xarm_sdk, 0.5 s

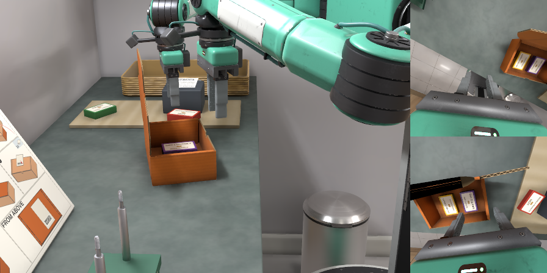R 553 -128 143, 0 1 -100, 0 -100 -1, 70. L 503 196 213, 1 1 -100, 10 -100 -1, 36. Base. Camera 678 1111 518, -15 -92 -36, -98 17 -3
right.set_servo_cartesian([552.6, -128.1, 143.4, -179.6, 0.2, -0.1])
right.set_gripper_position(542)
left.set_servo_cartesian([502.7, 195.6, 212.6, -179.7, -0.6, 5.7])
left.set_gripper_position(282)
base.move(0.0, 0.0, 0.0)

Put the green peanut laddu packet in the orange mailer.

right.set_servo_cartesian([569.1, -279.4, 151.4, -179.6, 0.0, 7.3])
left.set_servo_cartesian([503.0, 193.6, 213.1, -179.6, -0.6, 5.7])
base.move(0.1, 0.0, 0.0)
